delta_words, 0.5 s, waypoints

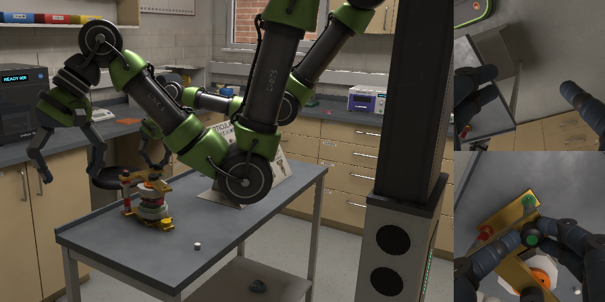R -222 431 1263, 3 100 0, 99 -3 13, 15, tips 0 -16 146, 12 16 147, -12 17 147. L -279 257 696, 0 100 0, -84 0 -54, 60, tips 0 39 145, 12 -38 146, -12 -38 147. Base. Camera 590, 1 29 96, 100 -2 0

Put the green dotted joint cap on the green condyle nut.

R right 1 up 9 tipaway 0 open 10t500496500i500506500m500506500 L left 1 open 1t500500500i500500500m500500500 B500500500
